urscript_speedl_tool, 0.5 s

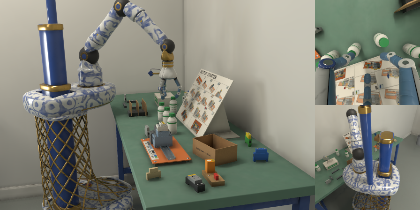R 47 366 1709, 0 100 -1, 63 1 78, 68, tips 0 -42 147, 36 21 146, -36 21 147. Base. Camera 516, -1 24 97, 100 2 0

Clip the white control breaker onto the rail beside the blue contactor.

speedl(in_tool([0.118, 0.240, 0.005, 0.00, -0.01, 0.89]), a=5)
rq_move(133)
set_thumb([0.000, 0.000, 0.000])
set_index([0.000, 0.000, 0.000])
set_middle([0.000, 0.000, 0.000])
set_base([0.000, 0.000, 0.000])
